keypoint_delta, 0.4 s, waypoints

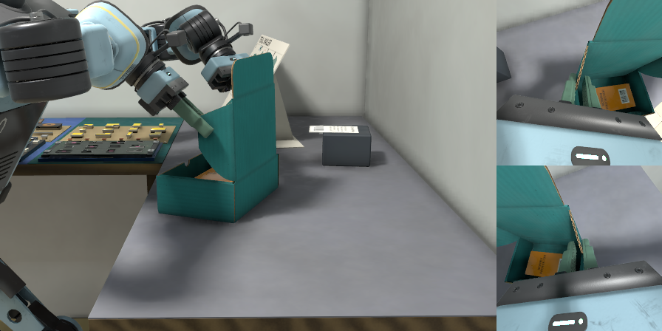R -73 217 1074, 73 68 -9, -11 -2 -99, 14. L 17 217 1291, 57 68 -46, -65 2 -76, 14. Base. Camera 383, 0 26 97, 100 0 0

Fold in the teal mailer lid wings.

R499499446480504568508502561 L536499538438504467462503451 B500500500
